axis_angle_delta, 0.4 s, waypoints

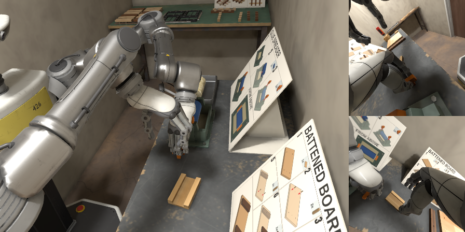R 559 13 183, 0 0 -100, 100 8 0, 61, tips 12 12 134, 25 89 136, 6 89 136, -11 90 131. L 545 118 39, 1 -12 -99, -9 99 -12, 12, tips 16 -33 134, 25 -61 136, 7 -61 135, -11 -57 131. Camera 774 -473 611, -30 76 -58, 95 30 -9

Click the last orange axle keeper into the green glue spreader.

right position: 0.0 0.0 0.0; gripper: 6.1; thumb: 0.0 -0.1 0.0; index: 0.0 0.0 0.0; middle: 0.0 0.0 0.0; ring: 0.0 0.0 0.0
left position: 0.0 0.5 3.6; gripper: 0.0; thumb: 0.3 -3.0 -1.2; index: -0.2 1.4 -0.6; middle: -0.1 1.0 -0.4; ring: 0.0 0.0 0.0
